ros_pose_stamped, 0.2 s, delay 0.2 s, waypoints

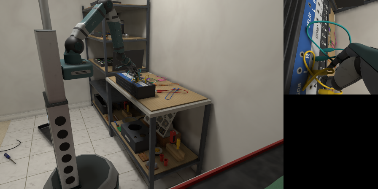R 553 87 942, 41 -34 -85, 71 71 5, 8, tips 15 31 124, 15 65 125, 6 44 74. Base. Camera -190 -1230 1339, 48 80 -35, 86 -51 0
pose: {position: {x: 0.5530, y: 0.0866, z: 0.9417}, orientation: {x: 0.375, y: 0.885, z: -0.082, w: 0.264}}
gripper: {position: 0.0083}
thumb: {thumb_x: 0.0150, thumb_y: 0.0308, thumb_z: 0.1242}
index: {index_x: 0.0153, index_y: 0.0645, index_z: 0.1253}
middle: {middle_x: 0.0062, middle_y: 0.0436, middle_z: 0.0743}
base: {forward: 0.0000, left: 0.0000, turn_left: 0.000}

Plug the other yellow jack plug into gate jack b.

pose: {position: {x: 0.5420, y: 0.0949, z: 0.9941}, orientation: {x: 0.374, y: 0.886, z: -0.081, w: 0.262}}
gripper: {position: 0.0092}
thumb: {thumb_x: 0.0151, thumb_y: 0.0307, thumb_z: 0.1239}
index: {index_x: 0.0144, index_y: 0.0643, index_z: 0.1254}
middle: {middle_x: 0.0061, middle_y: 0.0433, middle_z: 0.0747}
base: {forward: 0.0001, left: 0.0000, turn_left: -0.001}
